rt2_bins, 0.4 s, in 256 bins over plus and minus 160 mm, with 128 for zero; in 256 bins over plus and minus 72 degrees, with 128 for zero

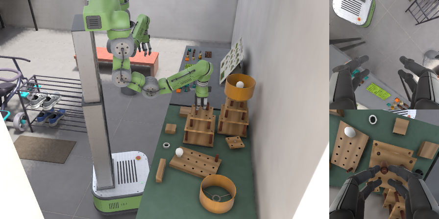R 501 -223 253, 0 0 -100, 10 100 0, 16, tips 18 -15 147, 18 17 147, -18 15 146, -18 -13 146. L 267 541 265, 0 0 -100, -37 93 0, 69, tips 18 43 147, 18 -43 147, -18 -43 146, -18 43 147. Base. Camera 48 -1525 1228, 15 79 -59, 98 -18 1

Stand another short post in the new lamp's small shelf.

0 128 128 120 128 128 128 229 128 128 128 128 128 128 128 128 128 128 128 128 128 128 128 128 128 128 114 128 128 128 128 128 128 128 128 128 128 128 128 128 128 128
